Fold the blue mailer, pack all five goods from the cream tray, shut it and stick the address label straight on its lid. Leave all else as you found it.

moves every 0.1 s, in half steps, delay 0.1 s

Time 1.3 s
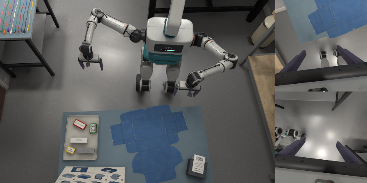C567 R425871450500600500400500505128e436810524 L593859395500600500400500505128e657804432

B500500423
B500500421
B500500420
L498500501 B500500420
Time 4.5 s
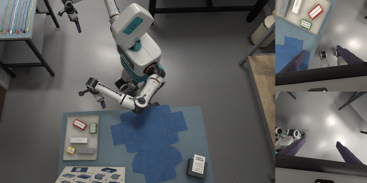C567 R381871547500600500442500581128e446811586 L442860382500600500442500581128e512804355

B503500502
B499500507
B500500516
B503500525
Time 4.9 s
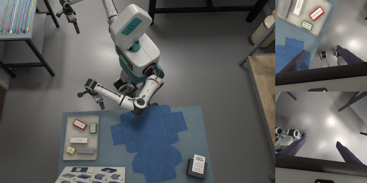C567 R378871544500600500441500580128e443810583 L442859380500600500441500580128e510804353

R498500496 L501502497 B504500533
L502500499 B504500540
B505500548
R499500498 B506500555
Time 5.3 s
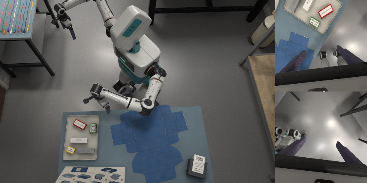C567 R370871527500600500432500573128e431811575 L452859371500600500432500573128e522804352

B506500560
L502500499 B506500565
B506501570
B506501574
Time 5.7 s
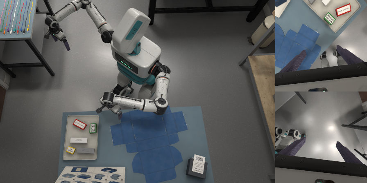C567 R361871501500600500421500561128e411811556 L468859361500600500421500561128e542804354

R501500497 B507501577
B507500579
B507500580
B507500581
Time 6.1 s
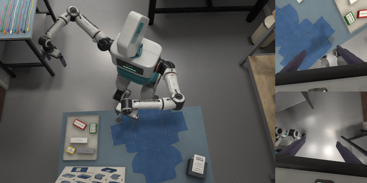C567 R357871457500600500407500538128e393811527 L497859350500600500407500538128e567804361

L502500499 B507501580
B507501578
B507501576
B507500572
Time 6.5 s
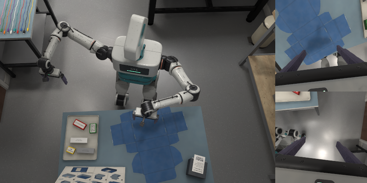C567 R364871416500600500401500514128e381811493 L526859347500600500401500514128e591804376

B506500568
L498500501 B506500563
B505500558
B505500551
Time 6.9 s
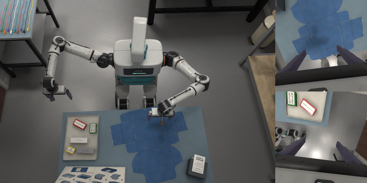C567 R377871385500600500400500494128e378811463 L549859350500600500400500494128e608804392

R499500503 B504500544
B503500537
B502500530
R498500501 L497500499 B502500521
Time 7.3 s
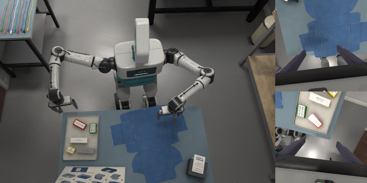C567 R388871367500600500402500481128e379811443 L564859355500600500402500481128e617804405

R498500501 B502500512
R498500501
hold
hold
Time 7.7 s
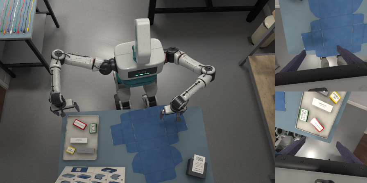C567 R391871363500600500403500478128e380811436 L567859356500600500403500478128e619804409

hold
hold
R541510485500500496460 L516532480499500503460
R584518468501500493460 L530564459498500505460
R601522461503500492460 L538578451501500506460
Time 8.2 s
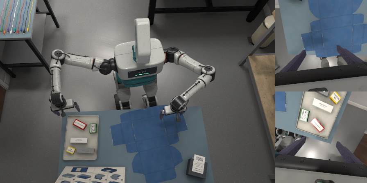C567 R394871362501600500403501478128e380811435 L568862354499600499403499478128e620806408

R600522464502500490500 L534576453498500505460
R594520466502500488460 L531572456498500505460
R591518468502500488462 L533568455498500505473e503532492
R592520465502500490500e528628397 L533570455498500505500
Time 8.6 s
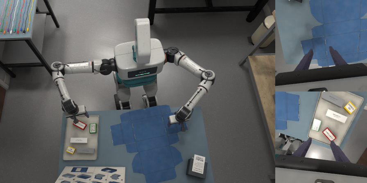C567 R413876355507600502403507478078e378825418 L575877345495600499403495478067e622816406

R595522464502500490500e542598404 L533572455498500505500
R601520461501500491500e543552418 L534574453496500506500
R600520464501500491500e539522433 L535572455
R598520465502500490500e538508440 L524548470497500503500
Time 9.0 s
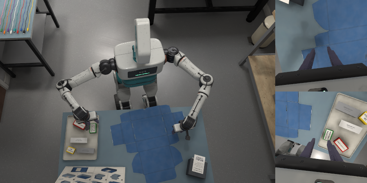C567 R434880347514599504403514478050e386846397 L582893335491600499403491478051e621824403

R598522465502500488500e541506443 L508516488498500501500
R598520465500500489500e544510446 L501500497
R598520465500500489500e553516445
R599522462502500488500
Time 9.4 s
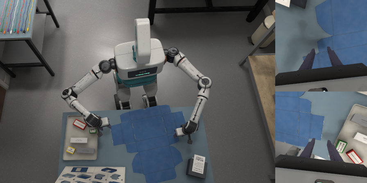C567 R459885338521598505405522478050e396849384 L586901330489599498403489478051e620828401

R597522463502500488500
R598520465500500489500
R598520465501500491500
R597520463501500491500
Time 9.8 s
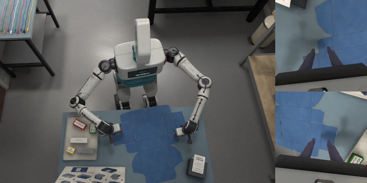C567 R481890330529596507407529479050e410854372 L586901330489599498403489478051e620828402

R597520463500502489500
R597520463500502489500
R597520463502500488500
R597520463500500489500
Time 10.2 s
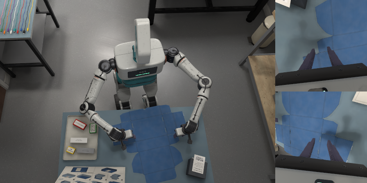C567 R500894323534594508409535480050e427857364 L586901330489599497403489478051e620828402

R594520464501500491500
R563512475499502494500
R524504490
hold
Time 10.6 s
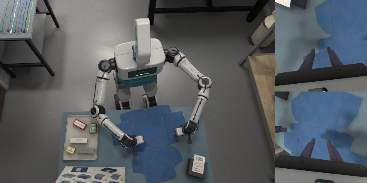C567 R522898315540591510411542480050e444857360 L586901330489599497403489478051e620828402

hold
hold
hold
R500532500 L497518499
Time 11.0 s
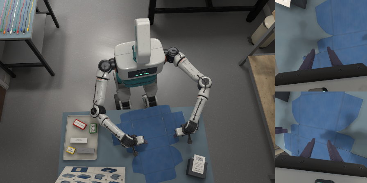C567 R522898315541591509411542480050e443857360 L586901330489599497403489478051e620828402

R501560497e497522508 L497536497
R501558497e496516506 L497544497
R500540500e498514505 L497540497
R500530500 L497524499
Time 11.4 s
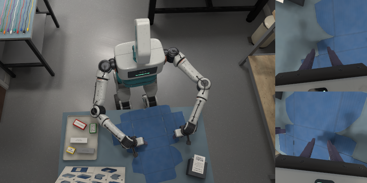C567 R522908315541591509411542480050e443860361 L586907329489599498403489478051e620831401

R500526500
R500526500
hold
hold
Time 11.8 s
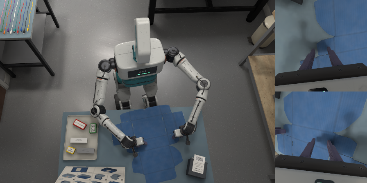C567 R522910315541591509411542480049e443862362 L585910330489599497403489478051e619832400

hold
hold
L500502496
hold
hold
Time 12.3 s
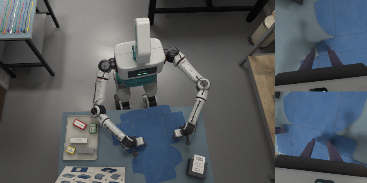C567 R522910315541591509411541480049e443862362 L585910329489599497403489478051e619832400

hold
L497516497
L491528495500502500500
L482522493
L475508493
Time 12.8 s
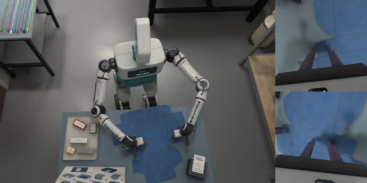C567 R522910315540591509411541480049e443862362 L584913329489599497403489479051e618834400

L475502493
L485494496
L485484496
L485478496
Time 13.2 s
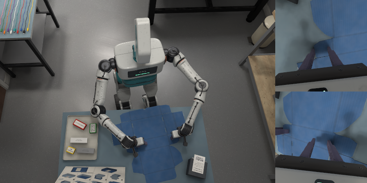C567 R522910315540591509411541480049e443862362 L583913329491600498403491478052e617834398

L482474494
L477470492
L470464491
L464462492
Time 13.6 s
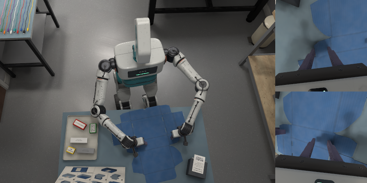C567 R522910315540591509411541480049e443862362 L582908328491600498403491478052e616831398

L457468490
L451474488e477484486
L447482488e474486485
L445488489
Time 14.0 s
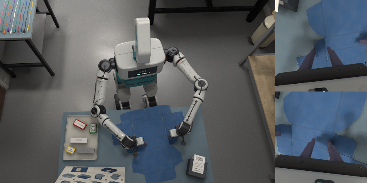C567 R522910315540591508411541480049e443862362 L576898327491600498403491478052e612827396

L445500489
L447508488
L447516488
L450526489
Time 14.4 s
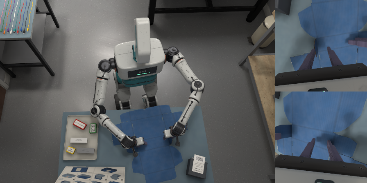C567 R522910315541591508411541480049e443862362 L565894324491600497403490479051e606825392

L451542488
L454560489
L469574494
R500520500 L475562493e484524494
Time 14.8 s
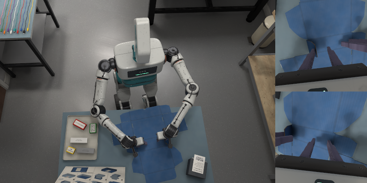C567 R522910315541591508411542480049e443862362 L554900322490599498403490479051e598829389

R493500499501500502500 L487558495
R479482496501500506500 L494552496500500504500
R445482489496500517500 L499528498496500517500
R420492480494500527500 L502522499493500529500
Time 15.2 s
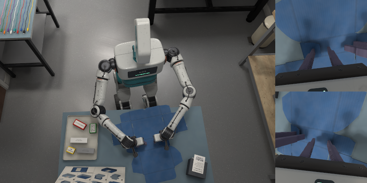C567 R520908315538592509410539480050e443860361 L551911321489599498403488479051e595834388

R407504475494500531500 L502518499493500535500
R410508478494500531500 L502518499494500537500
R432518483497500523500 L502516499492500538500
R463526490499500513500 L502516499493500535500
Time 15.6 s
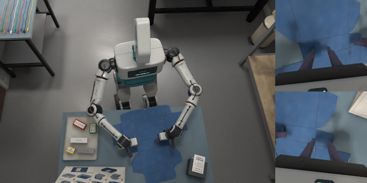C567 R500908311517598503404518479050e438856361 L551909321467594492408466480050e607838393

R484520494499500507500 L499518498497500523500
hold
hold
L497524499499500503500
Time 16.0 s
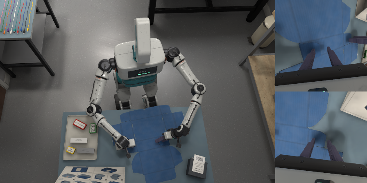C567 R495911309511599502403511479050e437856361 L552908322452587490415451481050e614843397

hold
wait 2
R501504497
R501506497
R500508496
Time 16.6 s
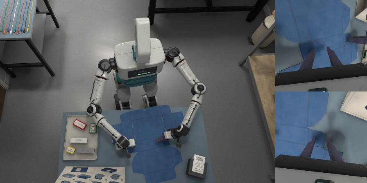C567 R495911309511599502403511479050e437856361 L552908322452587489415451481050e614843397

hold
hold
R503514497
R507524495
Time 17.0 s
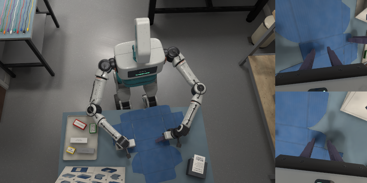C567 R495911309511599502403511479050e437856361 L552908322452587489415451481050e614843397

R516520497
R524512501
R527504502
R520498502
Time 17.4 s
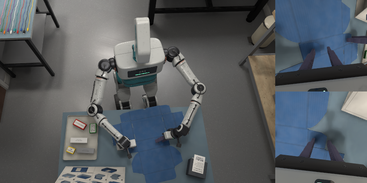C567 R497913309509600502403509479051e439857361 L552908322452587489415451481050e614843397

R515488500
R516480502
R520474502e502484495
R525470502502498495500
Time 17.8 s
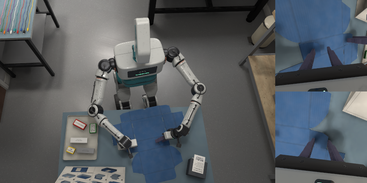C567 R498911309509600502403509479052e440856361 L552908322452587489415451481050e614843397

R532464504
R537464506
R544468507
R551474508
